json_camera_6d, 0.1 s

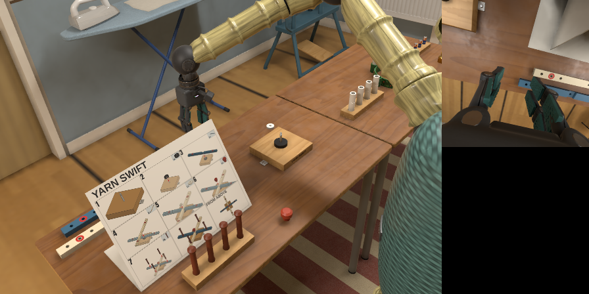R -84 -76 1390, 8 79 61, -76 44 -47, 54. Base. Camera 959, -9 -79 -61
{"arm": {"position": [-0.084, -0.076, 1.390], "rotation": [0.641, 0.423, -0.641, -0.763, 0.442, -0.472], "gripper": 0.054}, "base": [0.000, 0.000, 0.000]}

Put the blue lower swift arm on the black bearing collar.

{"arm": {"position": [-0.114, -0.066, 1.382], "rotation": [0.510, 0.492, -0.706, -0.857, 0.362, -0.367], "gripper": 0.054}, "base": [0.000, 0.000, 0.000]}
